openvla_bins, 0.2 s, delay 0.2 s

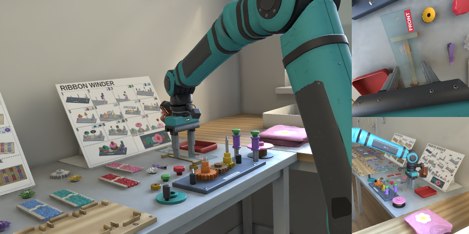R 26 112 1176, 6 99 14, -73 14 -66, 55. Camera 311, -6 -99 -15

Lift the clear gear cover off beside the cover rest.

128 128 128 129 128 128 162
